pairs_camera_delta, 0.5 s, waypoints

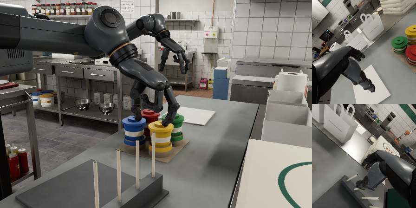R -8 29 590, -2 96 27, 94 10 -31, 52, tips 17 13 124, 27 81 125, 6 81 125, -13 40 66. L 72 -149 1111, -2 96 26, -86 -15 48, 92, tips 17 8 123, 29 -101 125, 6 -101 125, -13 -40 66. Camera 392, 1 -96 -26

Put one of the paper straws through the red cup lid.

R: position x=-1 y=+7 z=-3 rotation rx=+0.1 ry=+0.5 rz=+0.3 grip=-8 thumb thumb_x=+0 thumb_y=+6 thumb_z=+0 index index_x=-1 index_y=-6 index_z=+0 middle middle_x=+0 middle_y=-6 middle_z=+0 ring ring_x=+0 ring_y=+1 ring_z=-1 | L: position x=+0 y=+1 z=+1 thumb thumb_x=+0 thumb_y=+0 thumb_z=+0 middle middle_x=+0 middle_y=+0 middle_z=+0 ring ring_x=+0 ring_y=+0 ring_z=+0
